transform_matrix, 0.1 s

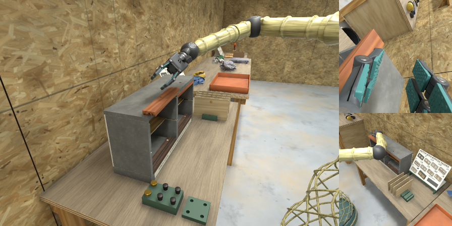R 864 -104 429, 44 81 -38, 70 -5 71, 46. Base. Camera 700 654 632, 15 -90 -42, -99 -16 -1
matrix: -0.563 0.700 0.439 0.864 0.578 -0.046 0.815 -0.104 0.590 0.713 -0.379 0.429; gripper: 0.046
base: 0.000 0.000 0.000

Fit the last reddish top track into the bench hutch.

matrix: -0.617 0.632 0.470 0.857 0.531 -0.106 0.841 -0.103 0.581 0.768 -0.270 0.428
